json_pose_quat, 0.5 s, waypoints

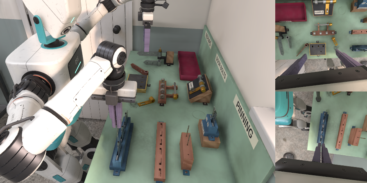R 337 -279 1061, 1 6 -100, 99 -11 0, 5. L 449 231 1134, 0 0 -100, 0 -100 0, 128. Base. Camera 401 -770 1545, 1 81 -58, 100 0 2
{"right": {"position": [0.337, -0.279, 1.061], "rotation": [0.019, -0.745, -0.666, -0.022], "gripper": 0.005}, "left": {"position": [0.449, 0.231, 1.134], "rotation": [0.000, 1.000, 0.000, 0.000], "gripper": 0.128}, "base": [0.000, 0.000, 0.000]}

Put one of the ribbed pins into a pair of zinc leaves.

{"right": {"position": [0.339, -0.279, 1.055], "gripper": 0.000}, "left": {"position": [0.449, 0.230, 1.135]}}
